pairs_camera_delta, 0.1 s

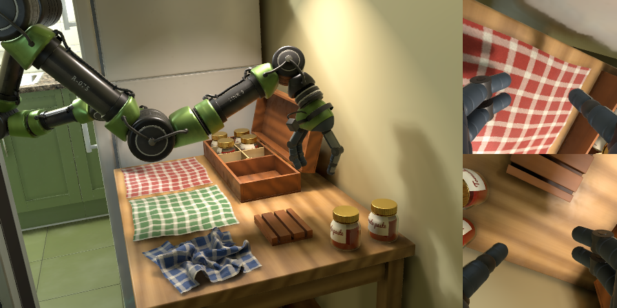R 194 26 1063, 7 94 33, -71 -18 67, 66, tips 0 -42 145, 12 41 146, -12 41 146. L -239 -16 1491, 40 76 51, 72 -60 34, 59, tips 0 39 145, 12 -37 147, -12 -37 147. Base. Camera 522, -7 -94 -33

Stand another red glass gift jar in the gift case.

R: position x=+19 y=+17 z=-52 rotation rx=+0.3 ry=+7.3 rz=+2.4 grip=+1 thumb thumb_x=+0 thumb_y=+0 thumb_z=+0 index index_x=+0 index_y=+0 index_z=+0 middle middle_x=+0 middle_y=+0 middle_z=+0 | L: position x=+0 y=+0 z=+0 grip=+1 thumb thumb_x=+0 thumb_y=+0 thumb_z=+0 index index_x=+0 index_y=+0 index_z=+0 middle middle_x=+0 middle_y=+0 middle_z=+0 | base forward=+0 left=+0 turn_left=+0.0
